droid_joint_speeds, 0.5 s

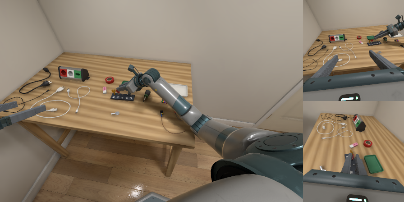R joints 32 23 -24 102 -138 66 -6, 748 -126 84, 64 49 -58, 61 -79 0, 16. L joints 26 46 -8 123 -115 69 3, 640 258 223, 67 -55 -50, -60 -80 7, 128. Torso joints 698. Camera 126 -34 622, 61 -30 -74, -44 -90 0

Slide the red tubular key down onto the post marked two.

[0.10, 0.10, 0.06, 0.24, 0.10, 0.25, 0.16, 0.87, 0.00, 0.00, 0.00, 0.00, 0.00, 0.00, 0.00, 0.00, 0.000]
